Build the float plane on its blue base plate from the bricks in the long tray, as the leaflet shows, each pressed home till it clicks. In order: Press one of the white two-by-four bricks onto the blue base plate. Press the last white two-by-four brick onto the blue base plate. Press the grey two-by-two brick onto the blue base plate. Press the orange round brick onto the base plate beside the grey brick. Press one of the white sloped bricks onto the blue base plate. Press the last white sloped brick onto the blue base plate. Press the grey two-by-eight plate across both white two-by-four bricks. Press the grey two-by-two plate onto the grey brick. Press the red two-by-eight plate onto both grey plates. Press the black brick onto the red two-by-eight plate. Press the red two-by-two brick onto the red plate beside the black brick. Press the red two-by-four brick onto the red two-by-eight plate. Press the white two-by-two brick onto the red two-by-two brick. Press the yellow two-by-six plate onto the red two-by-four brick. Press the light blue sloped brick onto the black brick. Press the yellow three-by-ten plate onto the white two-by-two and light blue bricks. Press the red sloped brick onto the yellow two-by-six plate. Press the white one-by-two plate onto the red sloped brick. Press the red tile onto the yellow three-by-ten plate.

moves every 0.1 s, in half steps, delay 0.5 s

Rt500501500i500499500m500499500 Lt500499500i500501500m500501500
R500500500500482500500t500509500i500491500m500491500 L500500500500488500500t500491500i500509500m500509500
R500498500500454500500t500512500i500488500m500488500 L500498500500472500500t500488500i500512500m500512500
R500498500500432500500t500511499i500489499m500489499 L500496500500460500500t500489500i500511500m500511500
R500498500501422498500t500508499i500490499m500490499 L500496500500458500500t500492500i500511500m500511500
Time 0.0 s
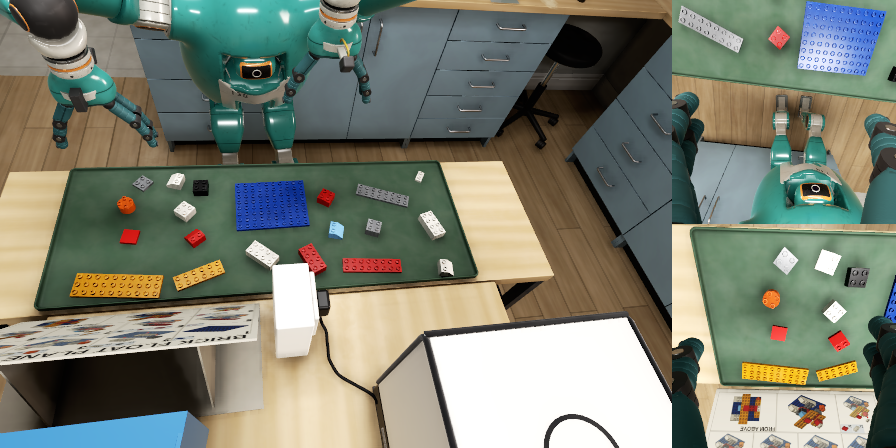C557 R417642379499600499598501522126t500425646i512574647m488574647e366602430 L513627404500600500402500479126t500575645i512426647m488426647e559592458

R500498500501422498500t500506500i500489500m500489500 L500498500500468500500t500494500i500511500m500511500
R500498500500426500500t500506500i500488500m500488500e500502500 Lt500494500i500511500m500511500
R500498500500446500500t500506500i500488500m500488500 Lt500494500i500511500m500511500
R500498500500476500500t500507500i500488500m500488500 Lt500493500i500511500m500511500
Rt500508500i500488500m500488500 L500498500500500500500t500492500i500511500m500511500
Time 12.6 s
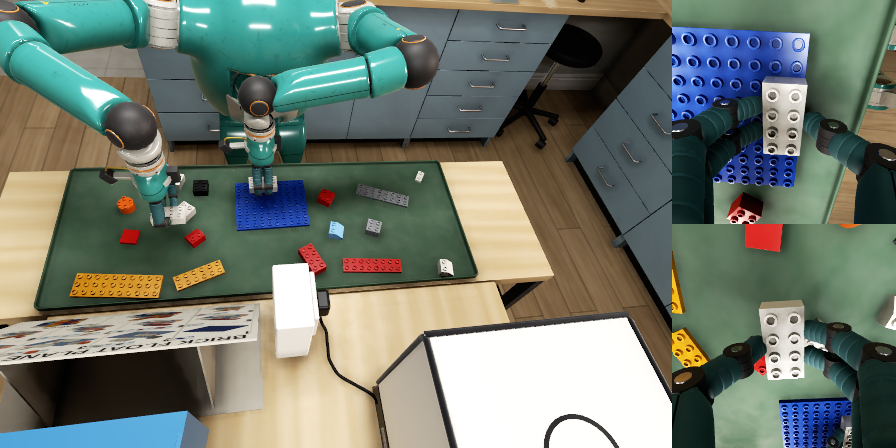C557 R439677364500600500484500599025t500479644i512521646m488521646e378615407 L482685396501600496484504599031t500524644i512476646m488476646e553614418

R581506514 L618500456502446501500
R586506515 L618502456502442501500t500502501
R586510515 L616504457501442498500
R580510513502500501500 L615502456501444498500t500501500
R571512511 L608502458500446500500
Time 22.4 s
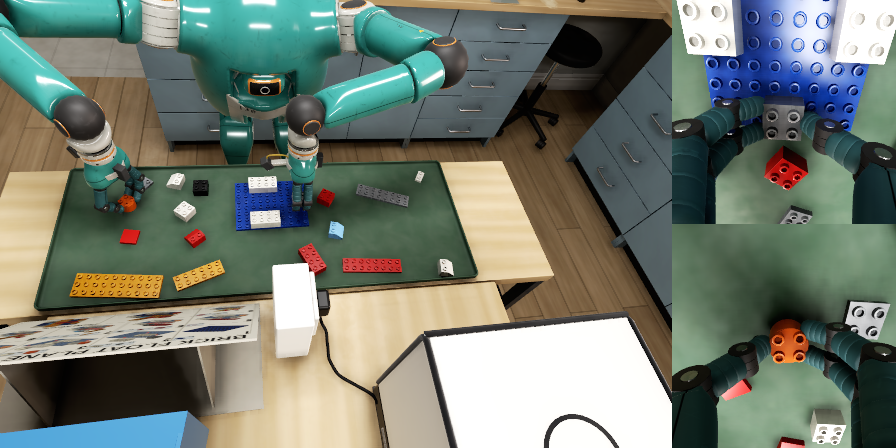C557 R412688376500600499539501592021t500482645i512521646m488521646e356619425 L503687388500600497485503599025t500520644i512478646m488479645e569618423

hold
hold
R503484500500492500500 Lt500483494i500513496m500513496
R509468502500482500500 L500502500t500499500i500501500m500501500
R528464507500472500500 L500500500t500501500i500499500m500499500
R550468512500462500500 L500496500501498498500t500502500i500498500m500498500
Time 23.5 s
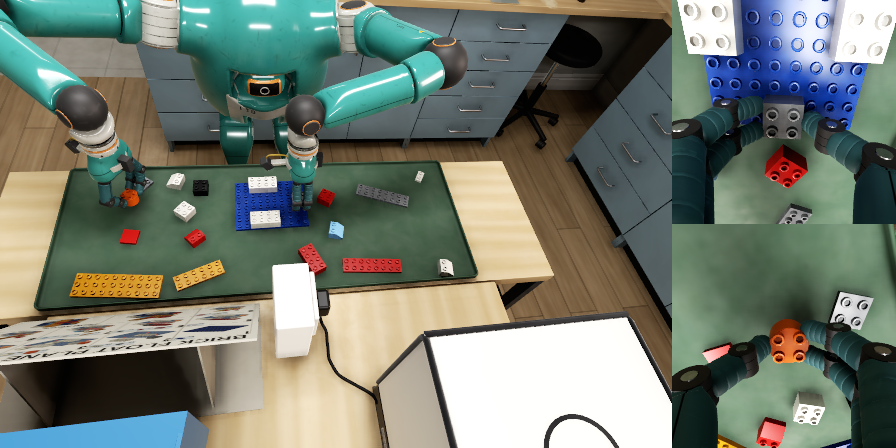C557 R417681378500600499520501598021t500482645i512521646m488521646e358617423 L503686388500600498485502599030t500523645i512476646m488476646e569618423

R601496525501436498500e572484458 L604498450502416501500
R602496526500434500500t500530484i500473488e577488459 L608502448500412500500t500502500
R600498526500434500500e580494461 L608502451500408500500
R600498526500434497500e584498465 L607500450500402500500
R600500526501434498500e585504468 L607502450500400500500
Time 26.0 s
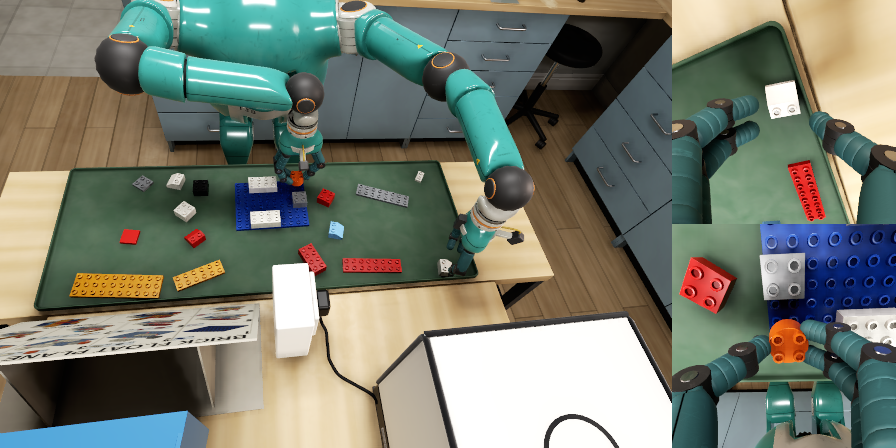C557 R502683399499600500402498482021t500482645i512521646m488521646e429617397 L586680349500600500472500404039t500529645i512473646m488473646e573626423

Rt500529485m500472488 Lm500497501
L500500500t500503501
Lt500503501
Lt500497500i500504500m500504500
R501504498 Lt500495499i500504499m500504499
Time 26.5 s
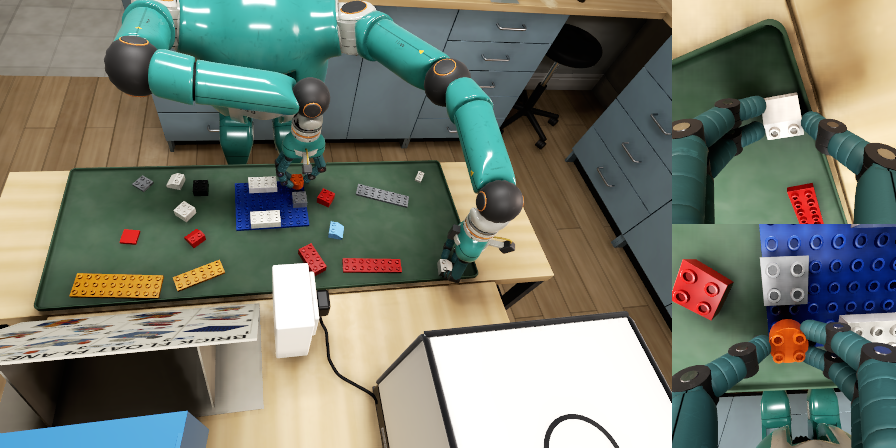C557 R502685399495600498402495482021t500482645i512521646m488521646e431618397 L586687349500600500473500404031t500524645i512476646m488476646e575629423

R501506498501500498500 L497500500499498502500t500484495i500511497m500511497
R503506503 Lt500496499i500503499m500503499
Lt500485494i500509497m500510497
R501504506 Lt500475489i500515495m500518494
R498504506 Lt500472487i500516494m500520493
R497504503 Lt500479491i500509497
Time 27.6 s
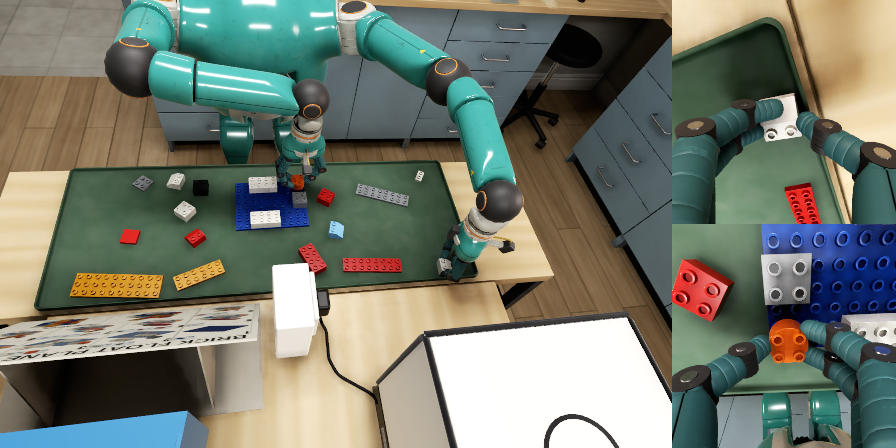C557 R503686399496600498402496482021t500482645i512520646m488521646e431619397 L585687349499600499474499403013t500516643i512496640m488475647e576628424

R499526502
R500530500
R500528500t500531483i500475490m500474490 Lm500506499
R500526500 Lt500497499i500501500m500507498
R500516500 Lt500496499i500502500m500507498
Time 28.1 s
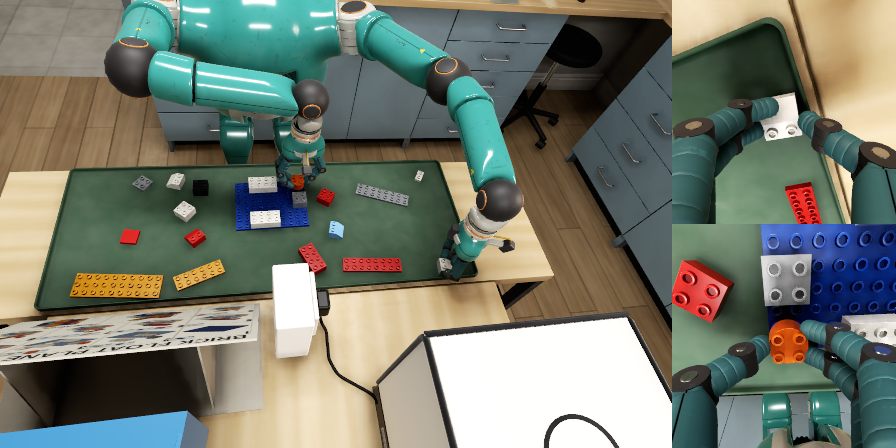C557 R503686399496600499402496482021t500482645i512520646m488521646e431619397 L586687349499600499474499403023t500521645i512485645m488477647e576628424

R499506502
R499504502
hold
Li500499500m500506498
Lt500497499
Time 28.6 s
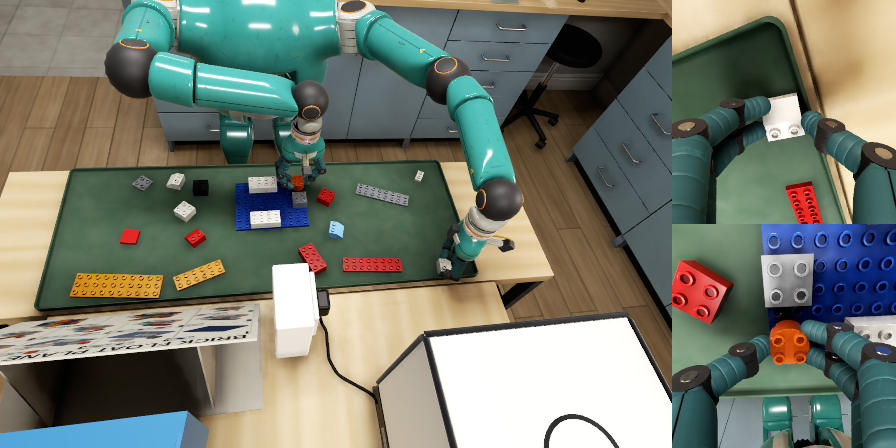C557 R503687399496600498402496482021t500483644i512521646m488521646e431619397 L585687349499600499474499403025t500522645i512482646m488479647e576628424

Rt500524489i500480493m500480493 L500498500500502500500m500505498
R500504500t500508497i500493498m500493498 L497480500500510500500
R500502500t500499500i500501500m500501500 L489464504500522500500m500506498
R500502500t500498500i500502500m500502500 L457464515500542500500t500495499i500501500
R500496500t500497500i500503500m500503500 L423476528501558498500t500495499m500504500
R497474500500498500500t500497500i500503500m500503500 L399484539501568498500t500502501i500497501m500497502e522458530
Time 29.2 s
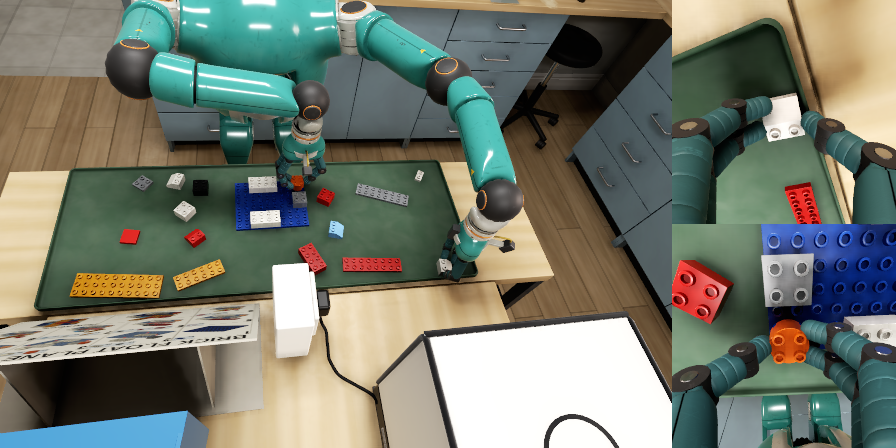C557 R503686399496600498402495482021t500483644i512521646m488521646e431619397 L586687349499600499474499404025t500522645i512483646m488479646e576628424

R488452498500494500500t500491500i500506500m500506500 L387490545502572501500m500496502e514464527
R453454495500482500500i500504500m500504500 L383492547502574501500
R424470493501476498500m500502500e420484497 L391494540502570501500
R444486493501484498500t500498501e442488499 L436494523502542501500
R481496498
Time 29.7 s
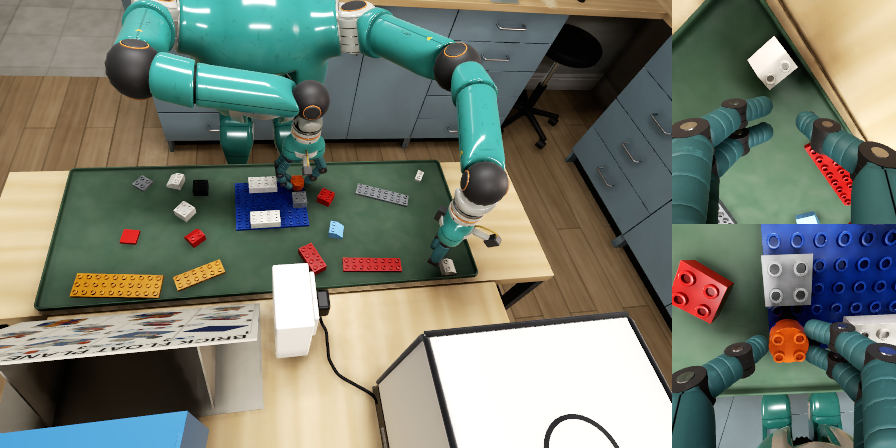C557 R503684399496600499402495481029t500478645i512525647m488525647e431618397 L571680354500600500437500423018t500518644i512483646m488483646e579620429

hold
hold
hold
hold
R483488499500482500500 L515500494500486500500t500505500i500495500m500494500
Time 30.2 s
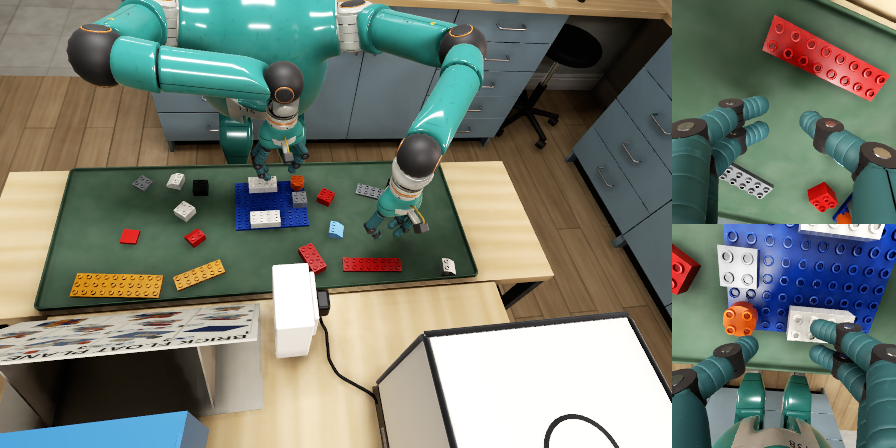C557 R491677398497600498405497469041t500470646i512529647m488529647e419614397 L550678363500600500409500460024t500521645i512480646m488480647e580615431

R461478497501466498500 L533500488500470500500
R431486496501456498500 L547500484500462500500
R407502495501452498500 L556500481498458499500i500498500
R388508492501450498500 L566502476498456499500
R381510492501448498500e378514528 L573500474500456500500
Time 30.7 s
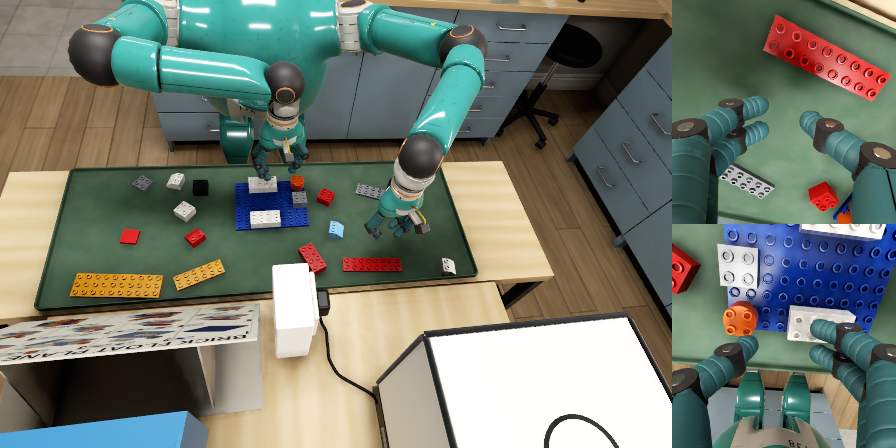C557 R490676398496600498407496464041t500470646i512529647m488529647e418614397 L551678362499600501410500456026t500522646i512479647m488479647e580616431

R380510493501446498500 L574500475501454498500
R380508493503446500500 L571500475500454497500
R387508494503446500500 L566500476498456499500
R398508493501450498500 L559500478498458499500
R418506493501454498500 L548500482498462499500
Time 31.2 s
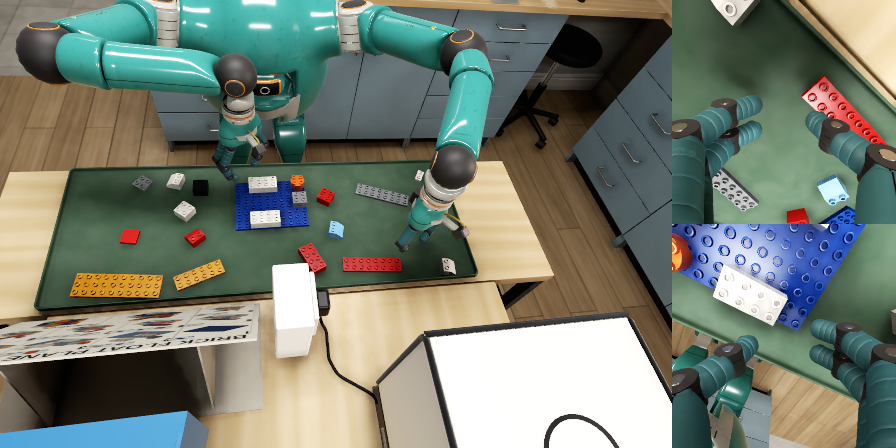C557 R465676396499600498431498428041t500470646i512529647m488529647e391617400 L567678356499600500434499425034t500526645i512475647m488475647e580618430

R440504495502460501500 L536500488501466498500
R468502498502474501500 L521500493501478498500
R490502500e492494509
L501500498
hold
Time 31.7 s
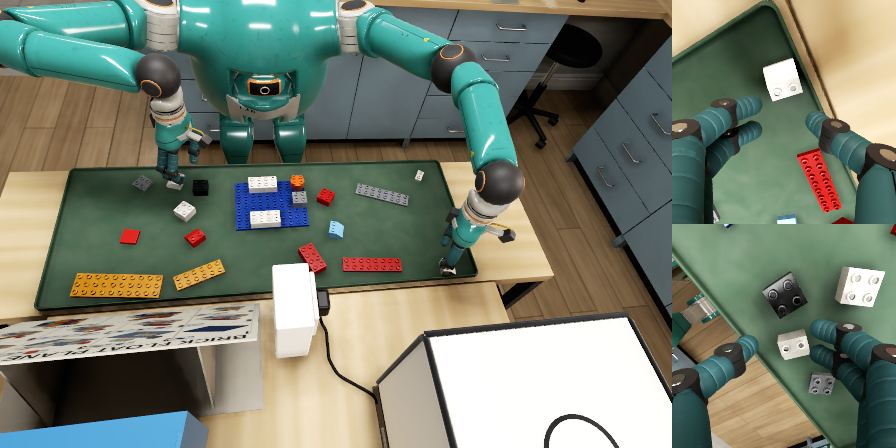C557 R437678395501600499471500404041t500470646i512529647m488529647e364623414 L584678350500600500468500405034t500526645i512475647m488474647e575623425

L500500500
R500502500 L500504500
R503514503499498502500 L502522501499504502500
R506528505 L502540501499508502500
R505538504499498502500 L503544500
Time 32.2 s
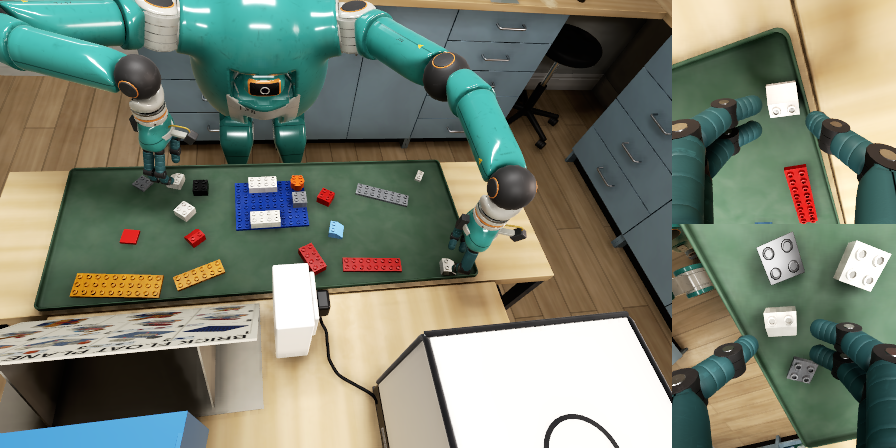C557 R433678394500600500483500402041t500470646i512529647m488529647e361622417 L587678350500600500478500402034t500526645i512475647m488474647e573625423

R503540503499498502500 L501534498
R499534502 L500520500
R500524500
R500512500
hold
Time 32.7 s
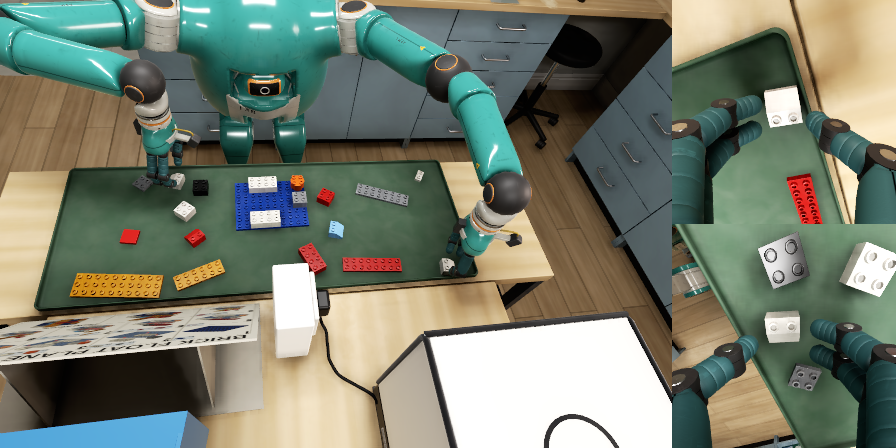C557 R434683395499600499484499401041t500470646i512529647m488529647e362624416 L587685350500600500474500403034t500526645i512475647m488474647e575627424

hold
hold
R500502500t500506500i500495500m500495500 Lt500499500i500501500m500501500
R500502500501500498500 L498500499502500501500t500491497i500507498m500507498
Rt500506500i500495500m500495500 Lt500497500i500503500m500504500
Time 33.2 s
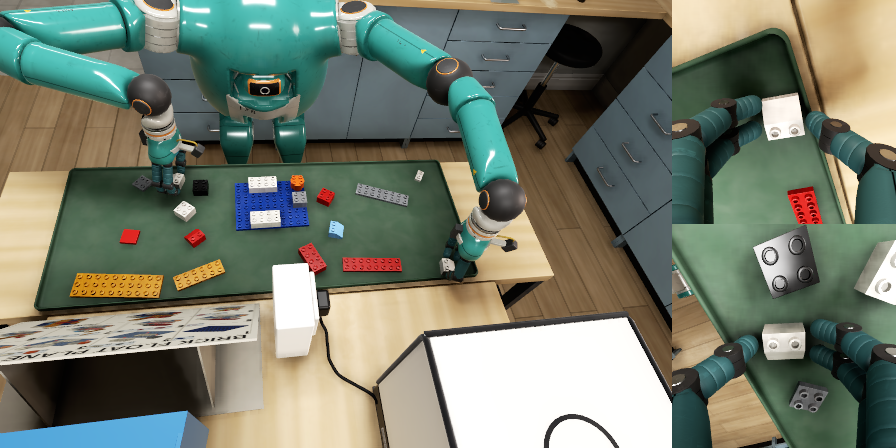C557 R434689395499600499484499401041t500470646i512529647m488529647e362626415 L587687350500600500474500403034t500526645i512475647m488474647e576629424

Rt500502500i500499500m500499500 Lt500492498i500506499m500506499
Rt500509497i500494498m500493498 Lt500482493i500513496m500515495
Rt500515495i500489497m500488497 Lt500471485i500522491m500524490
Rt500517493i500487496m500486496 Lt500476488i500516493m500523491
Rt500515494m500487496 Lt500481492i500507497m500523492
R500498500t500514495i500489497m500488497 L500498503500502500500t500490497i500497503m500521494
R501490498t500513496m500489497 L500482503500508500500t500495500i500493505m500519495
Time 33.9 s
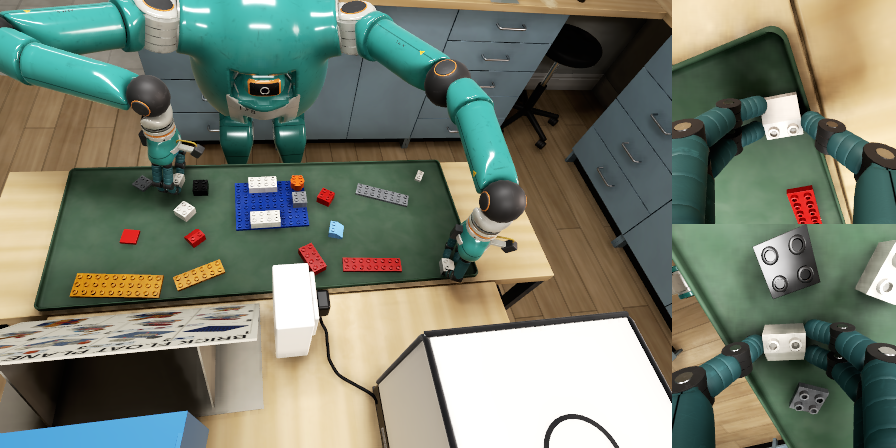C557 R434689395500600500484500401030t500477646i512524647m488524647e362626415 L587687349499600500474500403025t500521644i512481646m488478646e575629423

R501480498 L491466505500520500500t500498500i500491504m500516495
R498476499t500512496 L460466514500538500500t500499501i500493503m500512497
R497476495500498500500t500511496i500491498m500490497 L427474526500554500500t500509503i500488504m500494502e525454533
R494474485500496500500m500491497 L402482536500566500500
R492476481500494500500t500510497i500492498 L406490537500560500500t500507502
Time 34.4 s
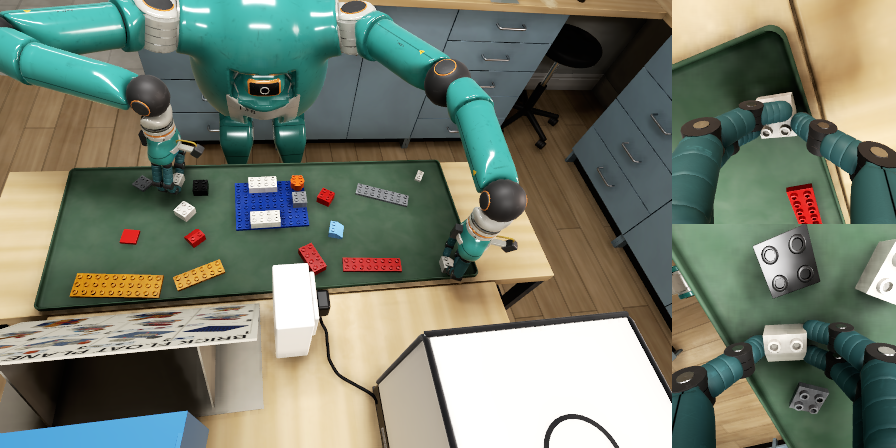C557 R434689395500600500484500401026t500479645i512523646m488522646e362626415 L587686350499600500473500404012t500514642i512496641m488475647e575628423

Rm500492498 L447496521500532500500m500497501
hold
R501500498t500509497
Ri500493498 L500502500
Rm500493498
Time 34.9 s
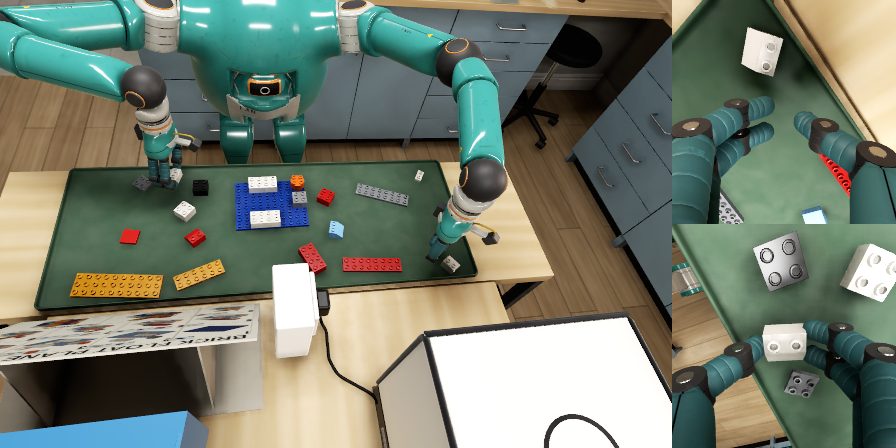C557 R433682393500600500486500401027t500479645i512523646m488522646e362624416 L570679356500600500434500425021t500519645i512482646m488481646e580618431

Rt500508497 L500500500t500501500i500499500
L511500496500480500500t500506500i500494500m500495500
L526500493500446500500
Rt500510497m500492498 L544500489500420500500t500504500
Rt500511497i500491498m500491498 L561498485500408500500
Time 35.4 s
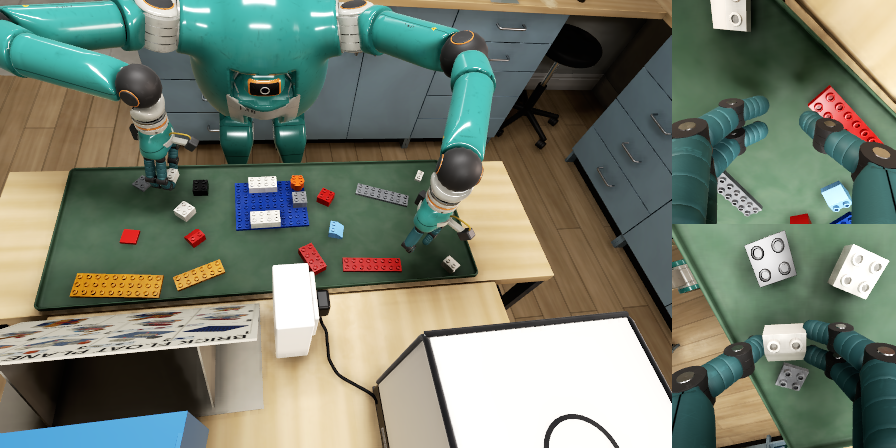C557 R432681392500600500488500401027t500478645i512523646m488522646e362624416 L566679358500600500428500430024t500521645i512480647m488480647e581618431

Rt500512496m500490497 L568498483498402499500
L566498481500400497500
Rt500510497i500492498m500491498 L557498484501404498500
Rt500509497i500493498m500492498 L546500488500412500500
Rt500508497m500493498 L530500491498440499500
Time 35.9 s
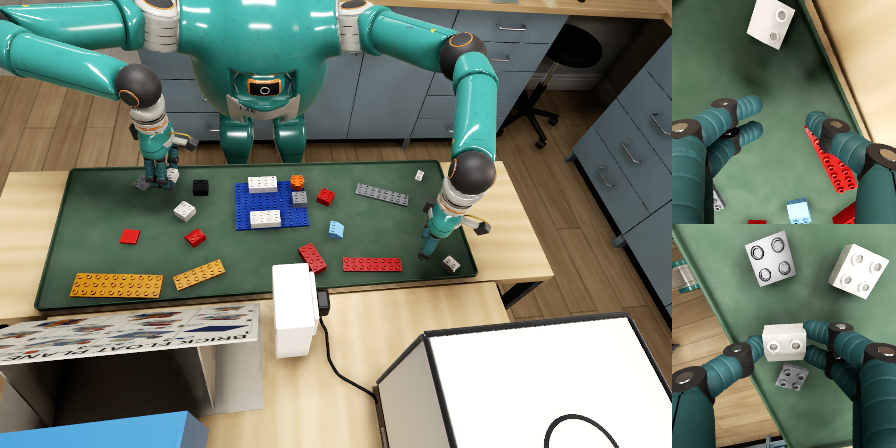C557 R432681392500600500488499401027t500478645i512522646m488522647e362624416 L575679355499600500473500404035t500527646i512475647m488475647e580619430

Rt500508498i500494498 L512500497498474499500
Rt500507498m500494498
L500498500500500500500
hold
Rt500508497
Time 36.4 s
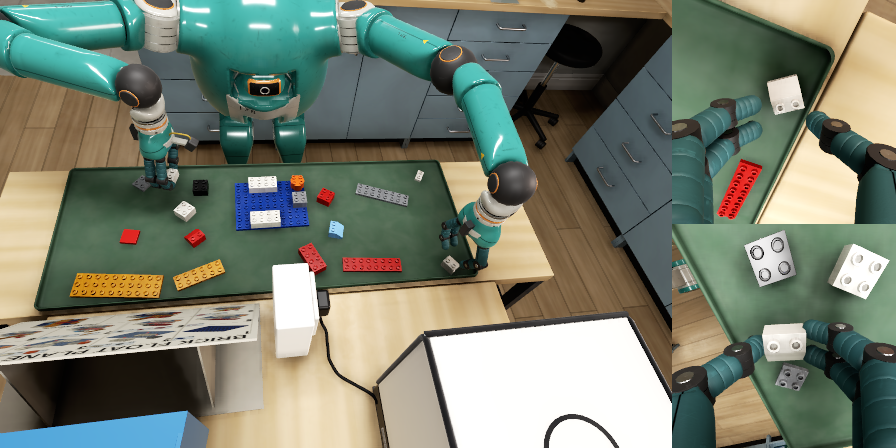C557 R432681392499600500488499401027t500478645i512522646m488522647e362624416 L589679351500600500550500413035t500527646i512474647m488475647e576623425

Rt500509497m500493498
Ri500493498 L500512503500502500500
Rt500510497m500492498 L501532506500508500500
Rt500511497i500492498 L500542503e509504508
L500540500498504499500e507504503
